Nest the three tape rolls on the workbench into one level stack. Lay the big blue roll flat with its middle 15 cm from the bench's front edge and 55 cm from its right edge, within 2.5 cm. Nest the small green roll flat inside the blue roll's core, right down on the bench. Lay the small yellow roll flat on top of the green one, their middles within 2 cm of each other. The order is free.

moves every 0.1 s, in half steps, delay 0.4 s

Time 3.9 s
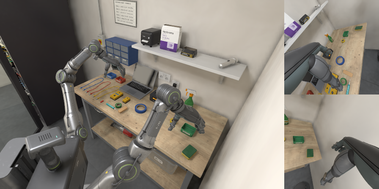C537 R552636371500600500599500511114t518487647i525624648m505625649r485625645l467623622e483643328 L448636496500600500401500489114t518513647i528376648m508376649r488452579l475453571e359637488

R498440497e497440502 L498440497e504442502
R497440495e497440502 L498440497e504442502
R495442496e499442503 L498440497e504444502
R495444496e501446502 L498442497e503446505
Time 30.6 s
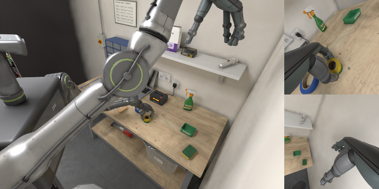C537 R552533371500600500599500511114t518487647i525624648m505625649r485625645l467623622e485542328 L513728477500600500410500456058t518482648i529407649m507406649r488449566l474450561e406697470

Lt500507500m500493500r500502507l500501504
Lr500500505
Lm500499500r500499504l500500502
L498484497t500503500i499498500m500498500r500500502
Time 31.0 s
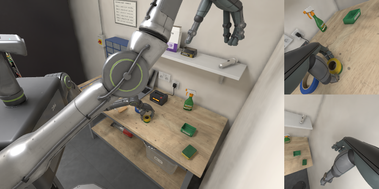C537 R552533371500600500599500511114t518487647i525624648m505625649r485625645l467623622e485542328 L513728477500600500410500456073t518490648i529399649m508398649r488450570l474451563e406697470

L498462497t500506500i499494500m500495500r500500502l501500502
L492442514t500509500i500491500m500492500r500501502l501500502
L483430541t500510500i500490500m500490500
L470438574t500510500i500490500m500489500l500501501
